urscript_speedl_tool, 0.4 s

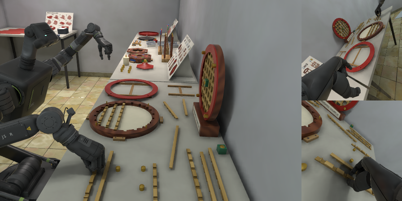R -167 531 589, 5 100 0, 100 -5 -5, 0, tips 15 35 124, 16 58 126, 7 44 72, -10 40 63, -21 39 57. L -294 394 1513, 13 98 -12, -73 17 66, 41, tips 15 -8 124, 15 -85 126, 6 -44 74, -10 -40 66, -21 -39 60. Base. Camera 547, 1 42 91, 100 -4 0

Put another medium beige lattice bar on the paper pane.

speedl(in_tool([0.025, 0.014, -0.118, 0.00, 0.00, 0.00]), a=5) # right
rq_move(255) # right
set_thumb([0.000, 0.000, 0.000]) # right
set_index([0.000, 0.000, 0.000]) # right
set_middle([0.000, 0.000, -0.011]) # right
set_ring([0.000, 0.000, -0.010]) # right
set_little([0.002, 0.001, -0.004]) # right
speedl(in_tool([0.000, 0.000, 0.000, 0.00, 0.00, 0.00]), a=5) # left
rq_move(147) # left
set_thumb([0.000, 0.000, 0.000]) # left
set_index([0.000, 0.000, 0.000]) # left
set_middle([0.000, 0.000, 0.000]) # left
set_ring([0.000, 0.000, 0.000]) # left
set_little([0.000, 0.000, 0.000]) # left
set_base([0.000, 0.000, 0.000])
